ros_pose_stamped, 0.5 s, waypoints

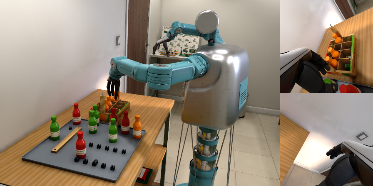R 493 -244 323, 0 0 -100, 100 0 0, 96, tips 15 -12 123, 21 106 124, 4 106 125. L 416 389 200, 0 1 -100, -87 48 0, 36, tips 15 -21 124, 21 -72 125, 4 -73 126. Base. Camera -379 1369 664, 51 -79 -33, -83 -55 4
right_pose: {position: {x: 0.4928, y: -0.2443, z: 0.3235}, orientation: {x: -0.707, y: -0.707, z: -0.001, w: 0.000}}
right_gripper: {position: 0.0960}
right_thumb: {thumb_x: 0.0150, thumb_y: -0.0120, thumb_z: 0.1231}
right_index: {index_x: 0.0212, index_y: 0.1056, index_z: 0.1243}
right_middle: {middle_x: 0.0040, middle_y: 0.1063, middle_z: 0.1253}
left_pose: {position: {x: 0.4163, y: 0.3888, z: 0.1996}, orientation: {x: -0.508, y: 0.862, z: 0.002, w: 0.002}}
left_gripper: {position: 0.0365}
left_thumb: {thumb_x: 0.0155, thumb_y: -0.0210, thumb_z: 0.1244}
left_index: {index_x: 0.0211, index_y: -0.0725, index_z: 0.1250}
left_middle: {middle_x: 0.0040, middle_y: -0.0726, middle_z: 0.1256}
base: {forward: 0.0000, left: 0.0000, turn_left: 0.000}

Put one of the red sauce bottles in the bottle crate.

right_pose: {position: {x: 0.4932, y: -0.2444, z: 0.3233}, orientation: {x: -0.707, y: -0.707, z: 0.000, w: 0.000}}
left_pose: {position: {x: 0.4038, y: 0.4001, z: 0.1746}, orientation: {x: -0.508, y: 0.862, z: 0.002, w: -0.004}}
left_gripper: {position: 0.0366}
left_thumb: {thumb_x: 0.0156, thumb_y: -0.0208, thumb_z: 0.1244}
left_middle: {middle_x: 0.0040, middle_y: -0.0725, middle_z: 0.1248}
